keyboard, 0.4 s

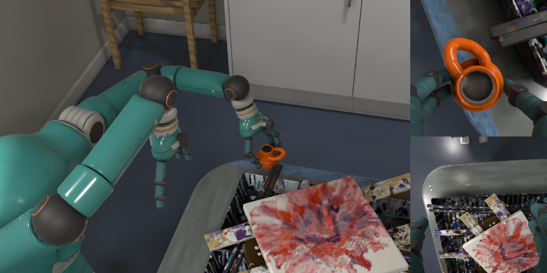R -152 962 929, 0 100 0, 31 0 95, 126, tips 0 -75 146, 12 74 147, -12 74 147. L 72 1282 1299, 31 91 -29, -68 0 -73, 59, tips 0 37 145, 12 -38 147, -12 -40 147. Camera 1339, -6 67 74, 100 8 0

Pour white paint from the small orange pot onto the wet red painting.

L> d7 r74 s20 i1 e6 x14
